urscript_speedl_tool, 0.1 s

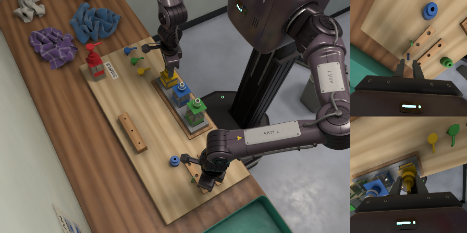R 9 1021 762, 0 100 0, -27 0 96, 36. L 143 1053 323, 0 100 1, 38 0 93, 22. Base. Camera 1168, 3 88 48, 100 -3 0

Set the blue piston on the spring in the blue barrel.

speedl(in_tool([0.000, 0.000, 0.000, -0.01, 0.00, 0.52]), a=5) # right
rq_move(182) # right
speedl(in_tool([0.000, 0.000, 0.000, 0.00, 0.00, 0.00]), a=5) # left
rq_move(205) # left
set_base([0.000, 0.000, 0.00])
